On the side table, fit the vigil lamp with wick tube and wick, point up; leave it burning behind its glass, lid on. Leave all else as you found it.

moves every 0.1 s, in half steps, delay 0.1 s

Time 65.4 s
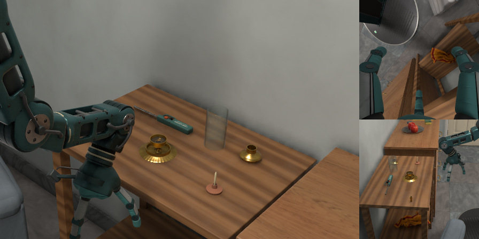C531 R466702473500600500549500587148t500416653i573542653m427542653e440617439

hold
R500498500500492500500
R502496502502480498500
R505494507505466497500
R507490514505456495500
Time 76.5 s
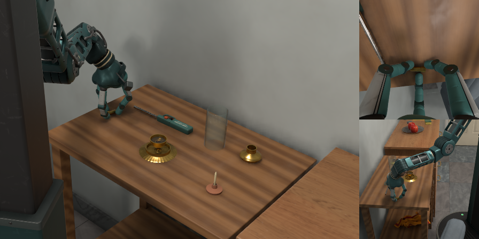C531 R460698587500600500402500481023t500481652i517510653m483510652e438628519

Rt500505500i495497500m504498500
Rt500505500m504498500
Rt500505500i499500500m501500500
Rt500505500
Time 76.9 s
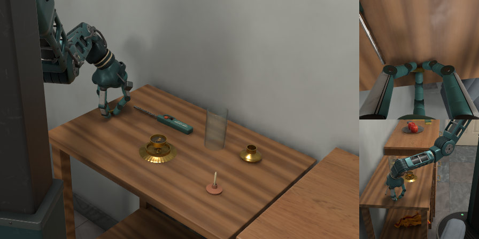C531 R460697587500600500402500481016t500486653i515509653m484509653e438628519

Rt500502499i496498498m504498498
Rt500503497i491495496m509495496
Ri490495496m510495496
R500500498m509496496
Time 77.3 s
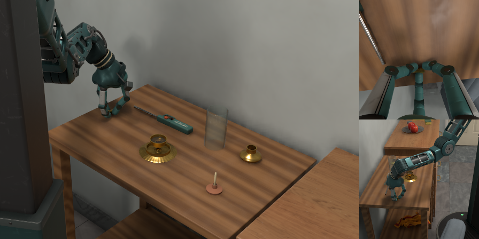C531 R460698587500600500402500481012t500489650i513508652m485509653e438628519

R500492498t500501500i493497497
R500486500i493497497m509496496
R500482500t500501500
R500482500
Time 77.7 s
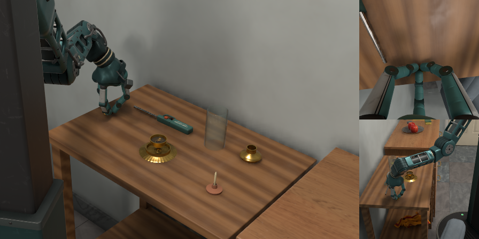C531 R460695587500600500402500482007t500490651i510506651m488507651e438629518

R500482500
R500482500
R500484500
R500488500
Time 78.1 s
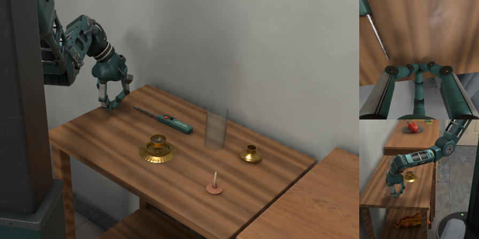C531 R460691587500600500402500481007t500490651i510506651m488507651e438629518

R500494500
hold
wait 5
R515490495503506507500
R535482489508516512500
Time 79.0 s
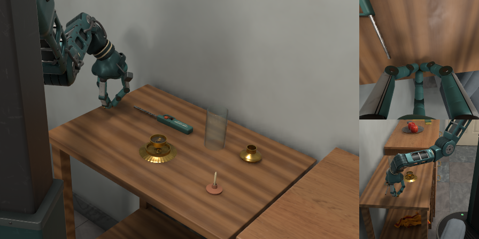C531 R460690587500600500402500482007t500490651i510506651m488507651e439629517

R556480479515526517500
R569480472518534522500
R575480467521538525500
R575482465523540525500t500501500
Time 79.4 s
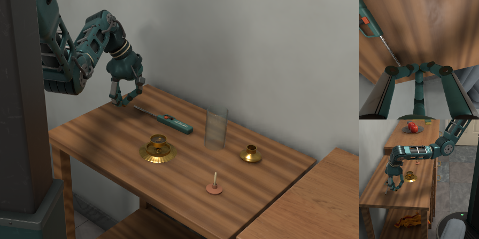C531 R472686583487598513401486502006t500490650i510506651m489506651e448633510

R574484461522538523500
R573484456522538523500
R570484451524538523500
R567486447522538523500
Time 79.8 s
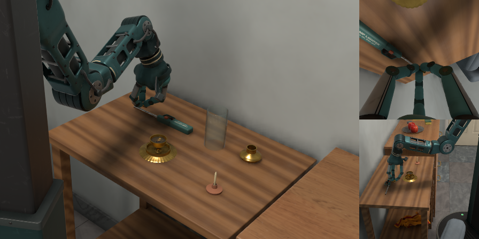C531 R488682574476590536410466526005t500491650i510506651m489506651e455637500

R563486444522538523500
R560486441522538521500
R555486436522538523500
R551488433521538525500
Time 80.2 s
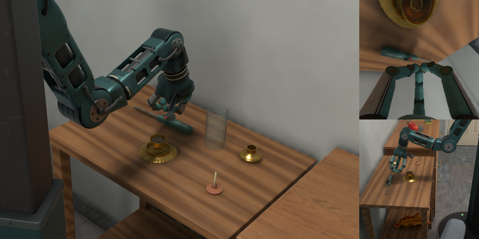C531 R501678562475578557427446543005t500491650i510506651m489506651e459640489

R550490431521538525500
R546494428521538525500
R542496427521538525500
R538498428521538527500
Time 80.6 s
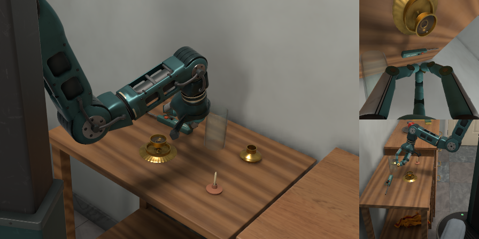C531 R513676546483561578457425549005t500491650i510506651m489506651e459642479

R534500426522538529500
R530502427522538529500
R528504426523538527500
R526506426525540528500
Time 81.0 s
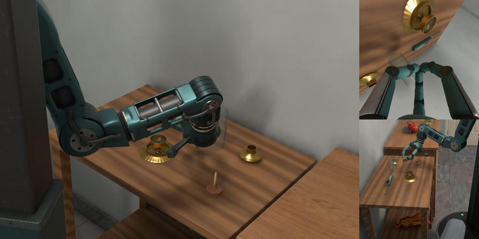C531 R520676532494546589485412544005t500491650i510506651m489506651e457643471

R522506425526540530500
R518506426526538530500
R518508426529538529500
R515512428529538527500
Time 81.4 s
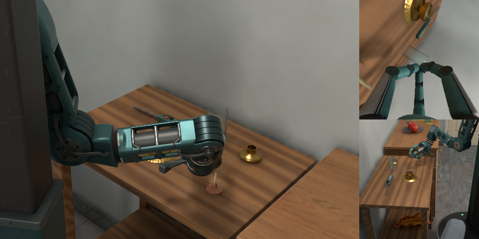C531 R525676516513528595516405525005t500491650i510506651m489506651e454644466

R514516433526534522500
R510520443523530519500
R506520460517522514500
R503518476510514508500
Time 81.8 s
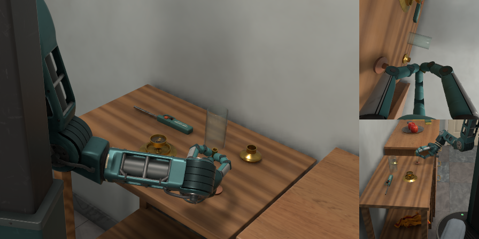C531 R528680502533513593535406500005t500491650i510506651m489506651e452644463

R503512488
hold
R500500500500500500500
hold
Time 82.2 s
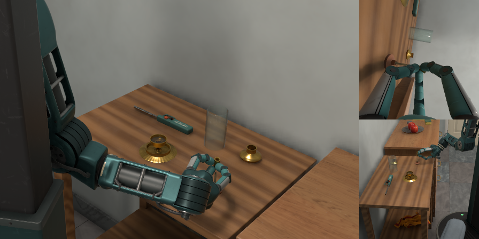C531 R529681499537511592537407496005t500491650i510506651m489506651e452644462

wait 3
R502498502477500491500
R503498505456500485500
R503498505468500489500
R502498502489500496500
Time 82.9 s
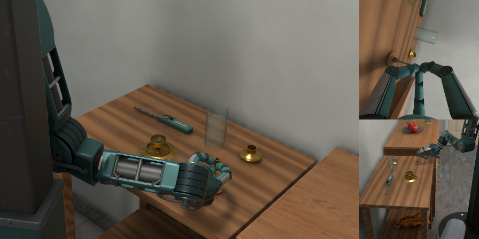C531 R529682500538527589531406515005t500491650i510506651m489506651e448645464

hold
R500500498
hold
hold
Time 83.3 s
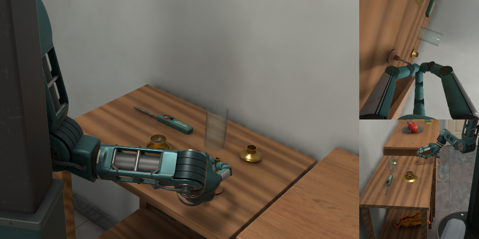C531 R530682500538527588530406516005t500491650i510506651m489506651e448645464

hold
R500508500
R500514498
R500516498
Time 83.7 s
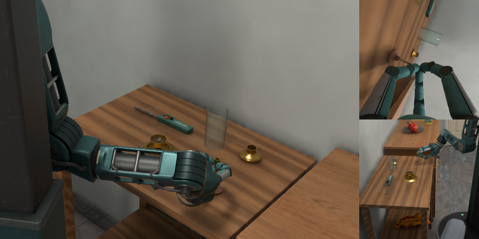C531 R529683500538527588530406516005t500491650i510506651m489506651e448645464

R500518500
R500518500
R498516502
R500510500
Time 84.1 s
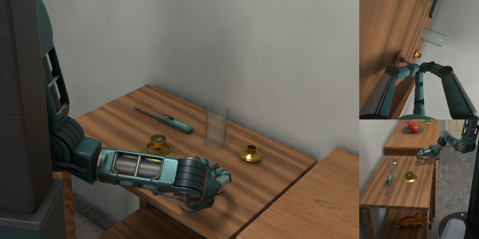C531 R529687500538527588530406516005t500491650i510506651m489506651e449645464

hold
hold
hold
Rt500498500i497498498m503498498
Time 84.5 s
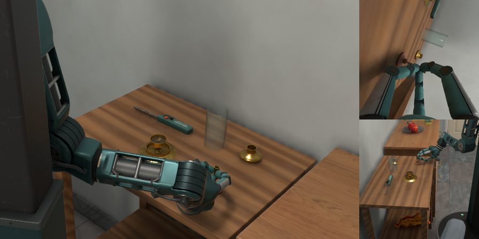C531 R529687500538527588530406516005t500491650i510506651m489506651e449645464

Rt500493501i502501500m498501500
Rt500488502i508504501m493504501
Rt500488502i509505501m491505502
hold
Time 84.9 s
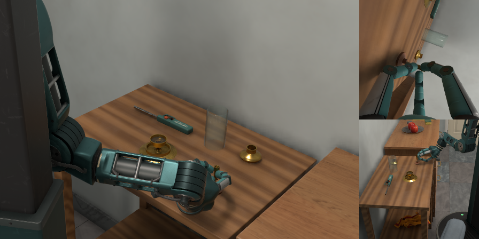C531 R529687500538527588530406516017t500482652i514508652m486508651e449645464

hold
hold
hold
hold
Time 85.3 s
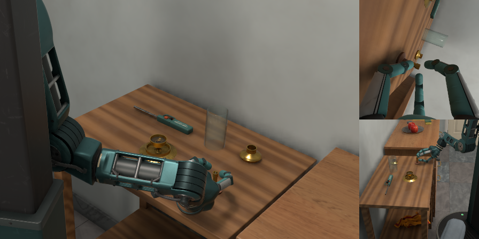C531 R529687500538527588530406516028t500477652i519511652m481511652e449645464

hold
R498492498
R496478491
R495470487498500500500
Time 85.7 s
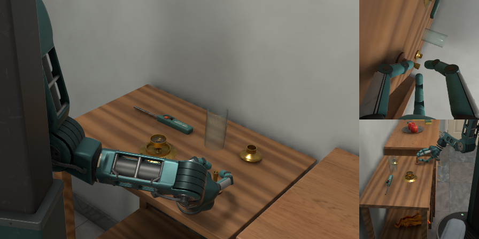C531 R529686499538527588530406516028t500477652i519511652m481511652e448645464

R495472487496496499500
R497478493491490496500
R500484498479480493500
R503486503467472491500
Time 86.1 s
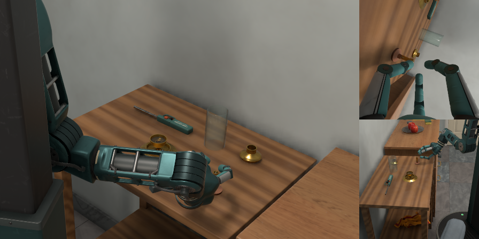C531 R528681497534531588527407523028t500477652i519511652m481511652e449645464

R507484506459466489500
R509484508458462487500
R506486511456460486500
R505488513453460488500
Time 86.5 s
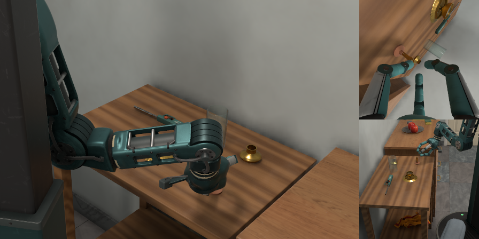C531 R529678498515556582509417555028t500477652i519511652m481511652e458643466

R507490514455462488500
R507494514456462486500
R507496514456460486500
R505500513456460486500
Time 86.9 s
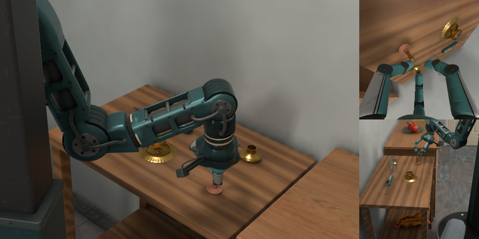C531 R530677500501580561482441578029t500477652i519511652m481511652e465641471

R505504513456462486500
R505506513454462486500
R503508513453462488500
R502510511457464489500
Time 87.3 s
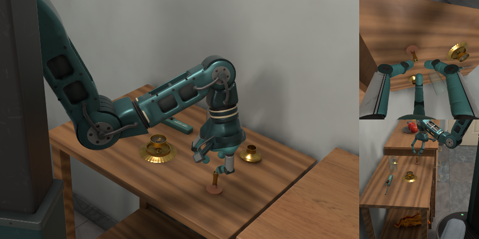C531 R531679502496596529453472584029t500477652i519511652m481511652e466639479

R502510509464468488500
R501508506471474490500
R500508502479482493500
R500504500488490497500
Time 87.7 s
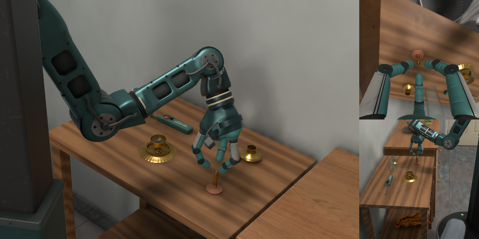C531 R531681503499600504434497575029t500477652i519511652m481511652e464639483

R500502500496496499500
R500500500
hold
hold
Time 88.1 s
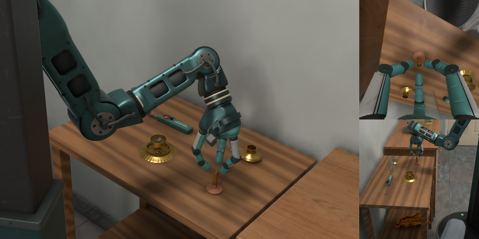C531 R531681503500600500432500573029t500477652i519511652m481511652e464639484

hold
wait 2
R500514500
R502528502
R502532502
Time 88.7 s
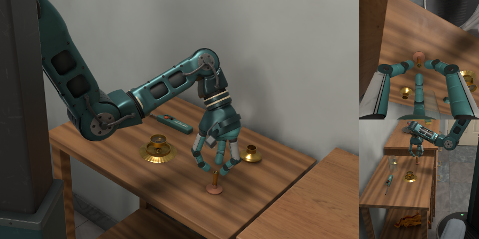C531 R531684503500600500432500573029t500477652i519511652m481511652e464639483

R500524500
R500514500
R500504500
hold
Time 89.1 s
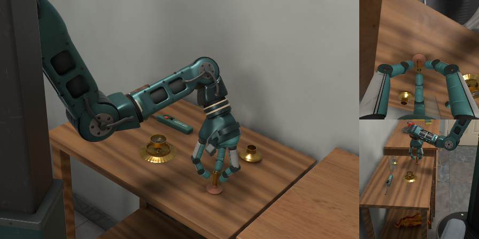C531 R532687503500600500432500573029t500477652i519511652m481511652e463640483

hold
Rt500503500i498499500m502499500
Rt500505500i496498500m504498500
Rt500505500
Rt500505500i496498500m504497500
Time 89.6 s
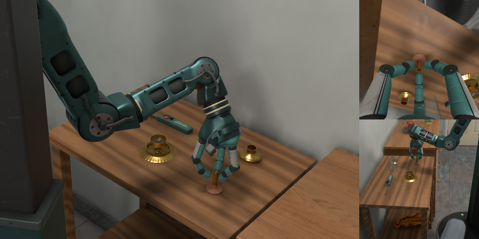C531 R532687503500600500432500573020t500482653i516509652m484509652e463640483

Rt500505500i496498500m504497500
Rt500505500i496498500m504497500
Rt500505500i496498500m505497500
Rt500505500i496498500m505497500
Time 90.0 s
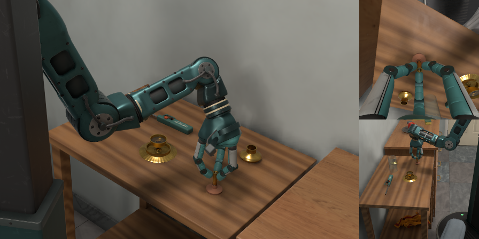C531 R532687503500600500432500573011t500487653i513507653m488507653e463640483

Rt500502499i498499499m503498499
Rt500505497i493496496m508496495
Rt500509494i488493492m513493491
Rt500511494i487492492m514492491
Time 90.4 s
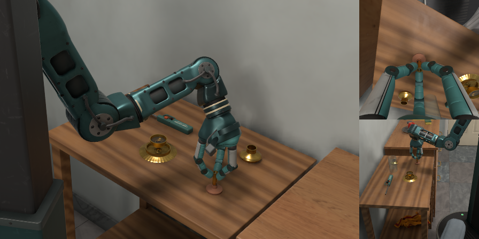C531 R532687503500600500432500573009t500488652i512507652m489506652e463640483

R500498500m513493492
R500486500
R500472500
R500464500
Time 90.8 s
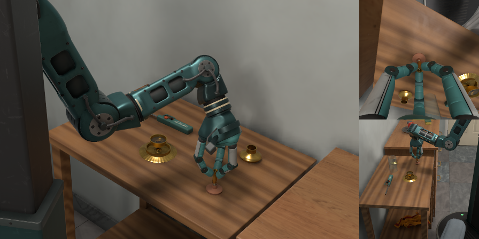C531 R532685503500600500432500573008t500488652i511507652m489506652e464639483

R500462500
R500462500
R500466502
R489476512500496500500
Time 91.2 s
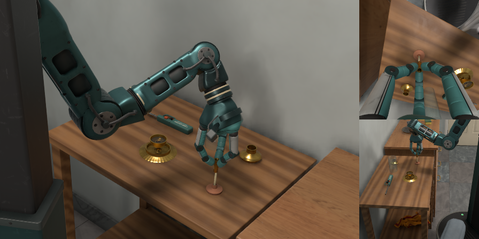C531 R531677503500600500432500573008t500488652i511507652m489506652e465639484

R479486524498492500500
R461494541498486500500
R449498555500480500500
R442502563500474500500
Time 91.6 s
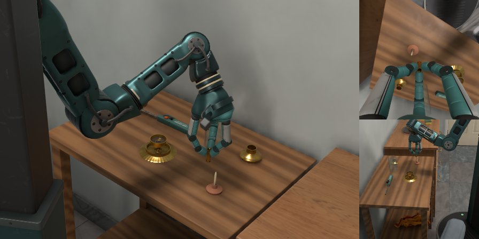C531 R524675512501600500425501566008t500488652i511507652m489506652e461640486

R439506567500470500500
R439508565502468500500
R439508565502468502500
R439508565500468502500
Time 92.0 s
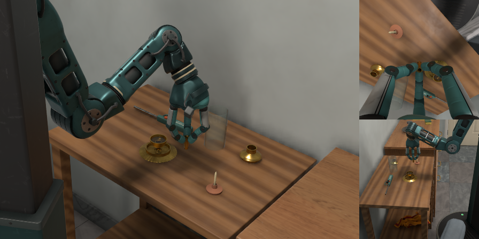C531 R509676528500600499410501544008t500488652i511507652m489506652e454641488

R441508565500470500500
R447510558502476500500
R455512550502482500500
R468514536502488500500
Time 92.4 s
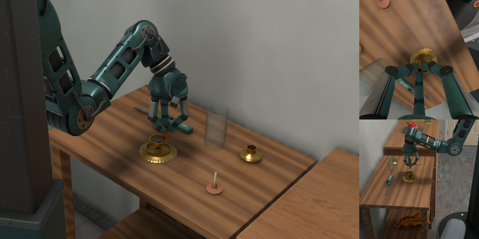C531 R498679540501600500404501528008t500488652i511507652m489506652e449641490

R479514522500492500500
R490508508500496502500
R498502502
hold
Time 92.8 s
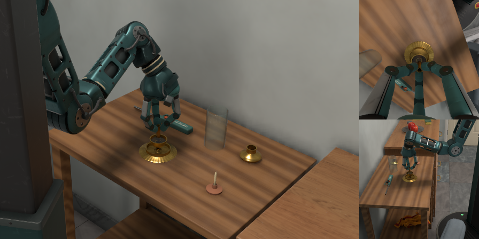C531 R496680542500600500403500526008t500488652i511507652m489506652e449641491

hold
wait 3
R502512500
R502524498502500500500
R502530498
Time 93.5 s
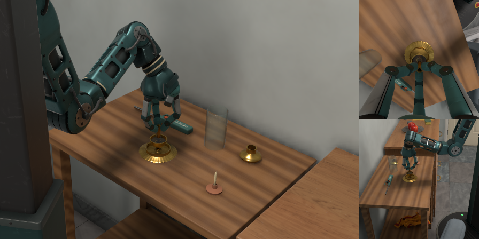C531 R496682542500600500403500526008t500488652i511507652m489506652e448642490

R500526498
R500514500
hold
hold
